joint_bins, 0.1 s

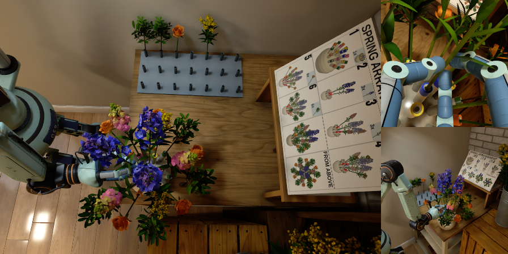R joints 47 22 136 -56 -85 107, 443 -203 218, 98 17 -5, 17 -99 -1, 9, tips 0 -8 144, 12 7 147, -13 9 147. Torso joints 204. Base. Camera 589 -324 955, 4 32 -95, 100 1 4

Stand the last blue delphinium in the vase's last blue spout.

127 129 128 129 127 127 0 128 128 128 128 128 128 128 128 128 128 128 128 128
